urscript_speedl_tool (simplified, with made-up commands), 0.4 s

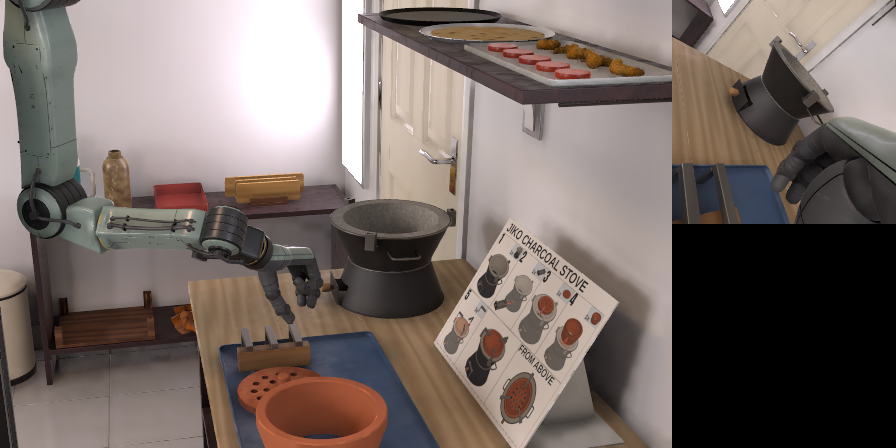R -72 723 1594, 28 96 7, 54 -22 81, 36, tips 19 29 149, 31 84 150, 8 84 150, -13 48 80. Base. Camera 860, 0 33 94, 100 0 0

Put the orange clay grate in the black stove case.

speedl(in_tool([-0.068, -0.188, 0.019, -0.02, 0.29, 0.51]), a=5)
rq_move(177)
set_thumb([0.000, 0.000, 0.000])
set_index([0.000, 0.000, 0.000])
set_middle([0.000, 0.000, 0.000])
set_ring([0.000, 0.000, 0.000])
set_base([0.000, 0.000, 0.000])
